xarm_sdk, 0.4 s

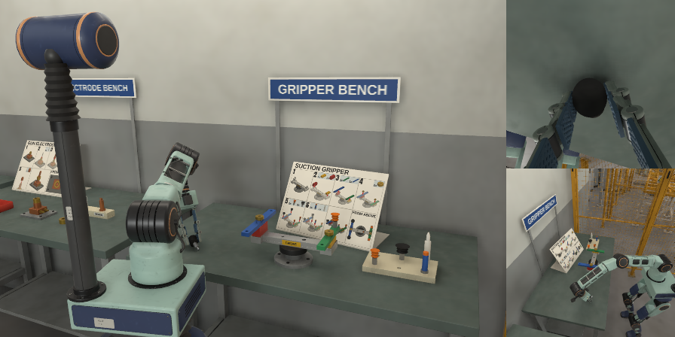R 594 109 885, -31 -28 -91, 70 -72 -2, 38. Base. Camera -952 -464 1581, 95 20 -25, 20 -98 -3
arm.set_servo_cartesian([594.0, 109.0, 884.6, -178.7, 24.9, 44.8])
arm.set_gripper_position(233)
base.move(0.0, 0.0, 0.0)

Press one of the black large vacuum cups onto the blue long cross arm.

arm.set_servo_cartesian([594.6, 112.0, 936.4, -179.3, 21.5, 41.7])
arm.set_gripper_position(217)
base.move(0.1, 0.0, 0.0)
